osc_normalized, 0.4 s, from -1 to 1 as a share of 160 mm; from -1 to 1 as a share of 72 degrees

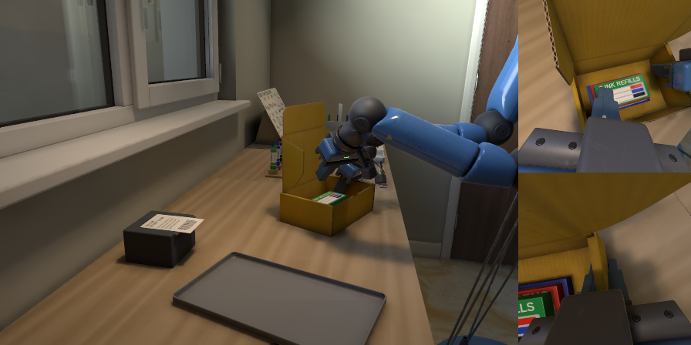R 540 -3 25, 44 -7 -89, -14 -99 0, 14. L 514 192 141, 57 -36 -74, -53 -85 0, 0. Base. Camera 142 1095 414, 51 -82 -27, -85 -53 1

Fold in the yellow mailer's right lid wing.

[0.000, 0.000, 0.000, 0.004, -0.002, -0.002, 0.39, -0.036, 0.179, -0.012, 0.194, 0.078, -0.295, 0.15, 0.000, 0.000, 0.000]
